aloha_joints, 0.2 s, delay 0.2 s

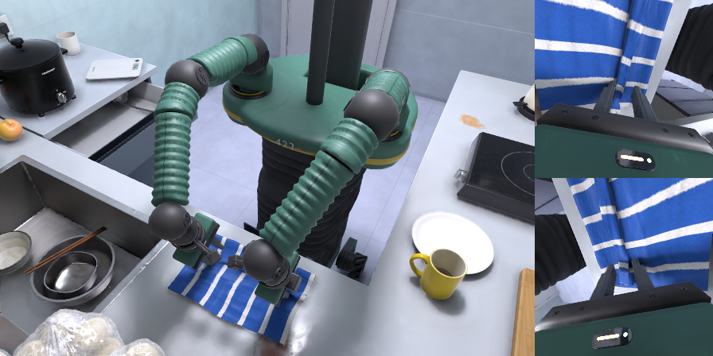R joints -3 71 30 57 -22 81 -63, 509 -36 874, -42 -2 -91, 91 1 -42, 33. L joints 11 63 25 72 -20 74 -73, 496 162 874, -42 -1 -91, -91 -1 42, 33. Torso joints 677. Base. Camera 943 363 1669, -63 -36 -68, -50 87 0
[0.184, 1.105, 0.428, 1.255, -0.343, 1.295, -1.278, 0.30, -0.045, 1.245, 0.531, 0.991, -0.378, 1.420, -1.103, 0.30, 0.677, 0.000, 0.000, 0.000]

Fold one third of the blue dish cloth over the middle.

[0.221, 0.906, 0.415, 1.599, -0.410, 0.880, -1.190, 0.36, 0.015, 1.029, 0.529, 1.395, -0.486, 1.002, -0.969, 0.36, 0.676, 0.000, 0.000, 0.000]
